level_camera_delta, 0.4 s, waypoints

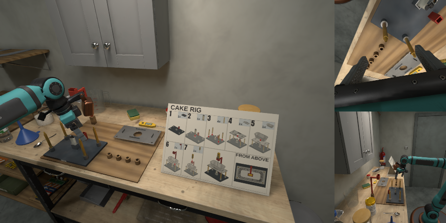R -398 439 632, 20 97 17, -51 -5 86, 102. Base. Camera 611, -2 49 87, 100 5 0

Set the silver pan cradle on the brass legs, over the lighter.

R610549599496557501500 B500500500
